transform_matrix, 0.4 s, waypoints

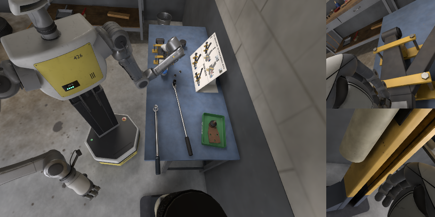R 486 -226 146, 0 0 -100, 99 17 0, 43, tips 14 21 134, 25 81 135, 7 80 136, -11 81 131. L -6 670 138, 1 1 -100, 98 -19 1, 7, tips 17 -41 133, 27 -65 135, 6 -62 134, -11 -46 60. Base. Camera 713 -31 1025, -35 36 -87, 64 77 7
right matrix: -0.171 0.985 0.001 0.486 0.985 0.171 0.001 -0.226 0.001 0.001 -1.000 0.146; gripper: 0.043; thumb: 0.014 0.021 0.134; index: 0.025 0.081 0.135; middle: 0.007 0.080 0.136; ring: -0.011 0.081 0.131
left matrix: 0.187 0.982 0.011 -0.006 0.982 -0.187 0.009 0.670 0.010 0.009 -1.000 0.138; gripper: 0.007; thumb: 0.017 -0.041 0.133; index: 0.027 -0.065 0.135; middle: 0.006 -0.062 0.134; ring: -0.011 -0.046 0.060
base: 0.000 0.000 0.000

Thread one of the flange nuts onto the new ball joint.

right matrix: -0.171 0.985 0.000 0.486 0.985 0.171 0.002 -0.226 0.002 0.001 -1.000 0.146; thumb: 0.014 0.020 0.135
left matrix: -0.010 1.000 0.001 -0.019 1.000 0.010 -0.004 0.661 -0.004 0.001 -1.000 0.119; gripper: 0.000; thumb: 0.016 -0.053 0.129; index: 0.024 -0.055 0.132; middle: 0.006 -0.057 0.132; ring: -0.011 -0.046 0.061
